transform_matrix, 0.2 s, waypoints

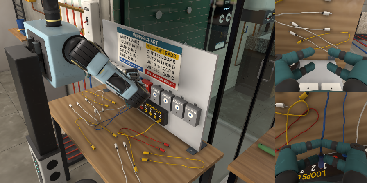R 408 -76 139, -1 0 -100, 26 96 0, 0, tips 19 -4 110, 19 6 109, -19 11 107, -19 -11 107. L 353 337 203, 3 0 -100, 0 100 0, 24, tips 19 20 109, 19 -20 109, -19 -20 109, -19 20 109. Base. Camera -283 -987 884, 55 68 -49, 78 -63 1
right matrix: -0.964 0.265 -0.014 0.408 0.265 0.964 0.004 -0.076 0.015 0.000 -1.000 0.139; gripper: 0.000; thumb: 0.019 -0.004 0.110; index: 0.019 0.006 0.109; middle: -0.019 0.011 0.107; ring: -0.019 -0.011 0.107
left matrix: -0.999 -0.001 0.034 0.353 -0.001 1.000 -0.002 0.337 -0.034 -0.002 -0.999 0.203; gripper: 0.024; thumb: 0.019 0.020 0.109; index: 0.019 -0.020 0.109; middle: -0.019 -0.020 0.109; ring: -0.019 0.020 0.109
base: 0.000 0.000 0.000

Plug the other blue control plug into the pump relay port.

right matrix: -0.997 0.067 -0.033 0.418 0.067 0.998 -0.001 -0.008 0.033 -0.003 -0.999 0.182; thumb: 0.019 0.009 0.096; index: 0.019 -0.014 0.089; middle: -0.019 -0.006 0.092; ring: -0.019 0.005 0.093
left matrix: -0.999 -0.001 0.035 0.353 -0.001 1.000 -0.003 0.338 -0.035 -0.003 -0.999 0.203; thumb: 0.019 0.021 0.109; index: 0.019 -0.021 0.109; middle: -0.019 -0.021 0.109; ring: -0.019 0.021 0.109
